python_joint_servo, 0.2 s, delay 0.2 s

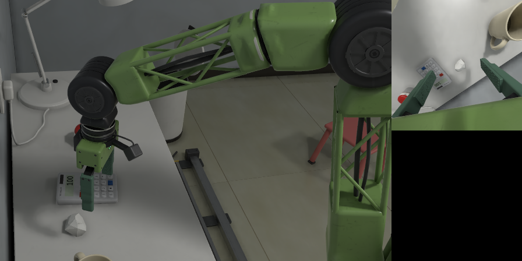R joints 0 9 111 0 60 0, 634 4 946, 0 0 -100, 0 100 0, 104. Torso joints 320. Base. Camera 375 713 1650, 8 -81 -58, -97 -19 12
arm.servo_j([-0.007, 0.153, 1.935, 0.000, 1.054, 0.007])
arm.gripper.move(0.104)
torso.move(0.320)
base.move(0.000, 0.000, 0.000)

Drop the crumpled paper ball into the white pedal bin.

arm.servo_j([-0.007, 0.177, 1.943, 0.000, 1.021, 0.025])
arm.gripper.move(0.067)
